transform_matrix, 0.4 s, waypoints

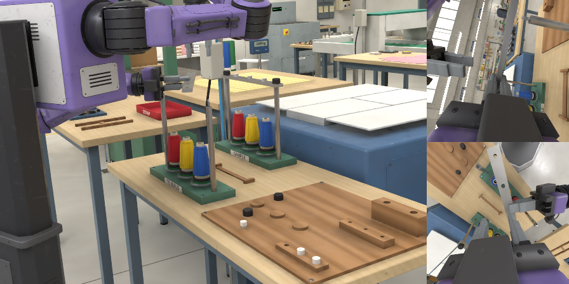R 485 -103 389, -1 -1 -100, -49 87 0, 46. L 466 -63 304, 51 -86 0, 0 0 -100, 10. Base. Camera -784 -1088 534, 77 58 -25, 59 -81 -6
right matrix: -0.872 -0.489 -0.006 0.485 -0.489 0.872 -0.006 -0.103 0.008 -0.002 -1.000 0.389; gripper: 0.046
left matrix: -0.861 0.001 0.509 0.466 -0.509 0.002 -0.861 -0.063 -0.002 -1.000 -0.001 0.304; gripper: 0.010
base: 0.000 0.000 0.000

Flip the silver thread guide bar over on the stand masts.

right matrix: -0.807 -0.590 0.003 0.501 -0.590 0.807 0.002 -0.047 -0.003 0.000 -1.000 0.359
left matrix: -0.861 0.003 0.509 0.466 -0.509 0.002 -0.861 -0.063 -0.004 -1.000 0.000 0.304; gripper: 0.000
base: 0.000 0.000 -0.001
